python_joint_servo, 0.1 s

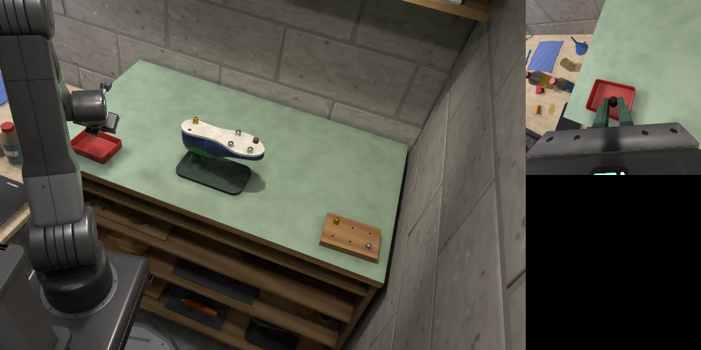R joints -23 28 117 1 -3 -160, 511 121 118, 56 24 -79, 11 -97 -21, 15. Torso joints 455. Base. Camera -413 -366 962, 71 0 -71, 12 -98 13
arm.servo_j([-0.403, 0.490, 2.035, 0.019, -0.044, -2.801])
arm.gripper.move(0.015)
torso.move(0.455)
base.move(0.000, 0.000, 0.000)

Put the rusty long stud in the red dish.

arm.servo_j([-0.464, 0.565, 2.044, 0.015, -0.145, -2.792])
arm.gripper.move(0.000)
